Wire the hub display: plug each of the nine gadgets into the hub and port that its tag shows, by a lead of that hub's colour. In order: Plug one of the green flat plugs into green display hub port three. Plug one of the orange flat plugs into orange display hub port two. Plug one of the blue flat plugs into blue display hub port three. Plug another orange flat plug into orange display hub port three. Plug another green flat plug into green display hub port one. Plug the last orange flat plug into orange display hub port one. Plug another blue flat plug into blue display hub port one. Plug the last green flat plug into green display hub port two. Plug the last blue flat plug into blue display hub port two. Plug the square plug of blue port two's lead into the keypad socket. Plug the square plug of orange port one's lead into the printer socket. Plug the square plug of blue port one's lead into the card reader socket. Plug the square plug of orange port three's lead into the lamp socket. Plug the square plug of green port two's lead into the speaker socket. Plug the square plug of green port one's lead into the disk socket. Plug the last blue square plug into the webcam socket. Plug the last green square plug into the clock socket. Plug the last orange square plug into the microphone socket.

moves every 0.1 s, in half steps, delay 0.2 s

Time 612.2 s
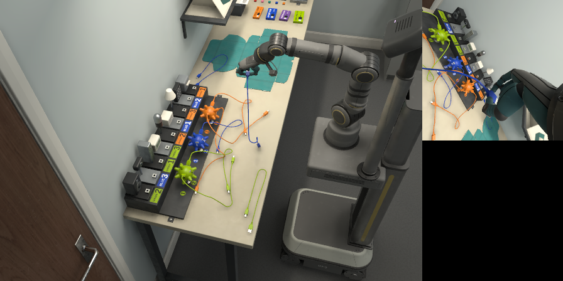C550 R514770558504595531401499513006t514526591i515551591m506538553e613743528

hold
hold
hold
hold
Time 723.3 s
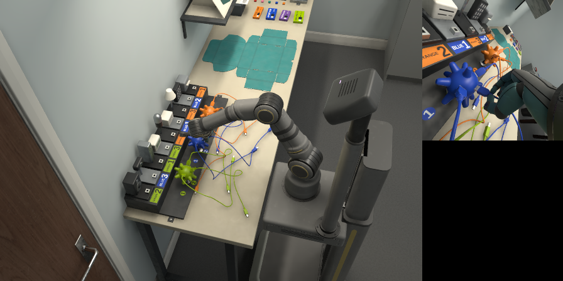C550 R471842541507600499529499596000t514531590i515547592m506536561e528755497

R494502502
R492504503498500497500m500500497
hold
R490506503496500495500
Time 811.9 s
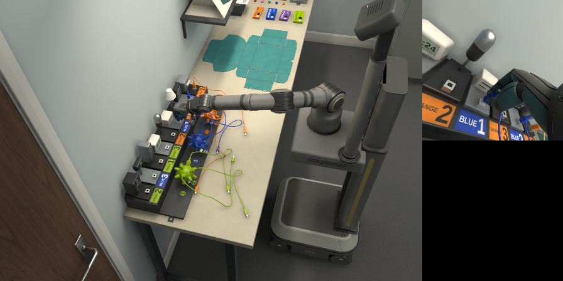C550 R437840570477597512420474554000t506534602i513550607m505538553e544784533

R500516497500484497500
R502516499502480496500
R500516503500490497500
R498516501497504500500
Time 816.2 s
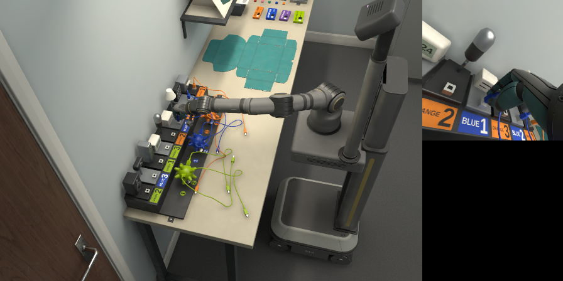C550 R437840569477597512423474558000t504535602i513549606m505538553e543787531

R497520500
R497524500
R497526500
R498530501
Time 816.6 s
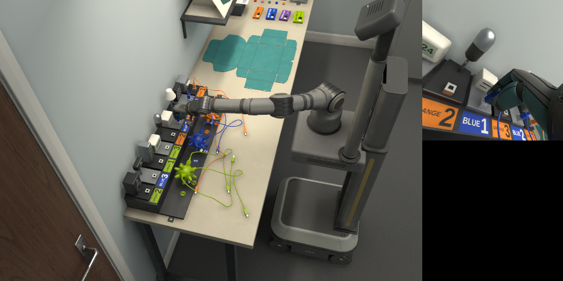C550 R437840569477596513423474558000t503536601i513549606m505538553e543787531

R497530502
R497532502
R497532502
hold
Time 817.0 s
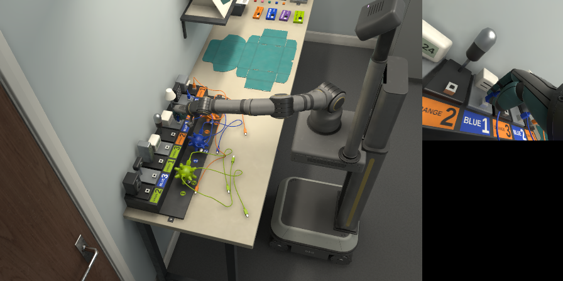C550 R437841569476596513423474558000t503537600i513550607m505538553e543788530

hold
R495522504496504498500t514529483i509458472
R497514502494508499500t513525487i508461477
R497514502494512499500t513523489i507464479
R497514502494514499500t512521491i506466482
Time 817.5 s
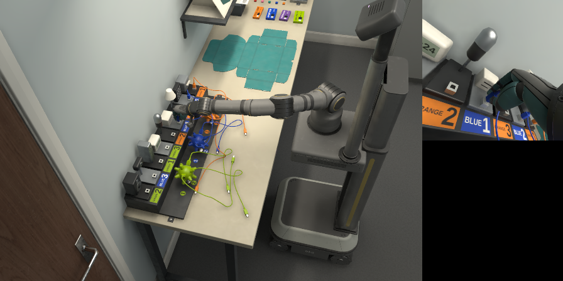C550 R437841569476596513423473559000t503538600i514550607m505538553e543788530

R498516501t513521491i506468483
R498518501496508501500t512520492i505469485
R497518502494510499500t512519492i505470485
R494520502493514500500i505471486
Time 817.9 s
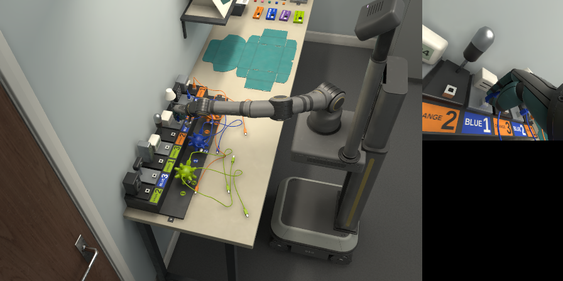C550 R437841569477596513428474564000t503536601i514549606m505538553e543790529

R497520502496506501500t512519493
R498520501499494498500
R501522502502482496500t513518493
R502522503502480496500
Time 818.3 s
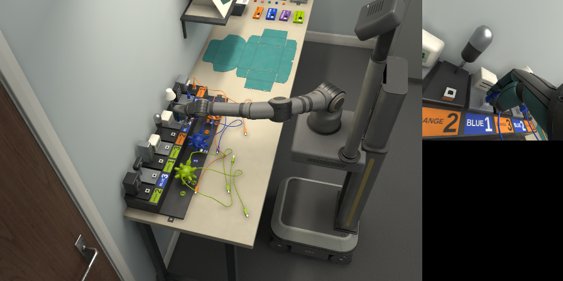C550 R437841569477597512431475568000t502536601i514548607m505538553e542792529

R501520504500490497500
R499520506497504500500t512518493i505472486
R498520504494512499500
R498520504494512499500
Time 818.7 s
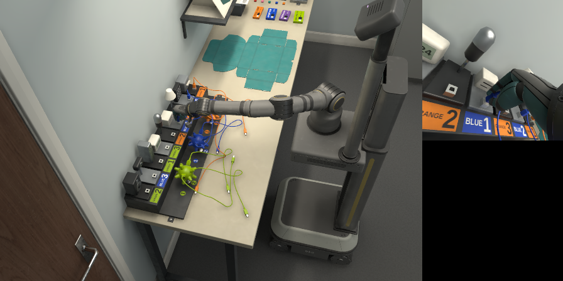C550 R437841569477596512426474562000t502536601i514549607m505538553e543789530

hold
R498520504497500500500
R500520503499496498500
hold
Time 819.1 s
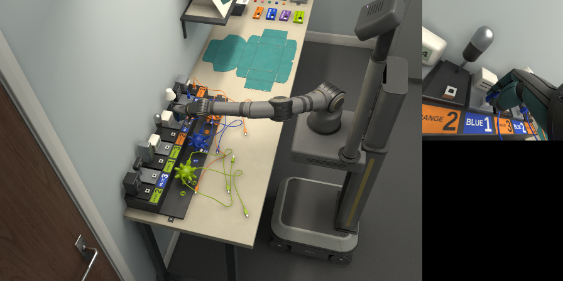C550 R437841569477597512429475566000t502536601i514549607m505538553e543791529

hold
hold
hold
R500516503t512515495i504474489
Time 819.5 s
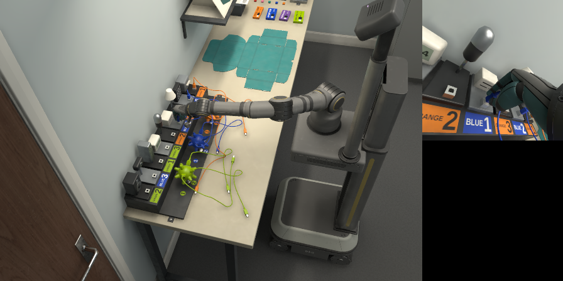C550 R437841569477596513428474565000t502536601i514549607m505538553e543790529

R500512503t512514496i504476490
R500510503t511507498i502483493m500500502
R500508503t510495501i500497497m500500504
Rt509487503i500507499m500498507
R501506502t510486503i500509499m500499508
R501500502t506489502i500508499m500500507
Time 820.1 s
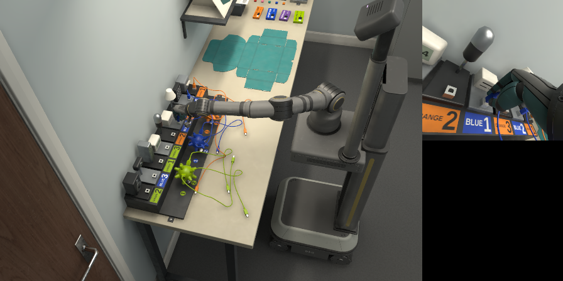C550 R437841569477597512428475565000t504534602i513550606m505537554e543790529

R501496502t502495500m500501506
R500488503t500499500i500501500
R500478503m500501503
R499462506
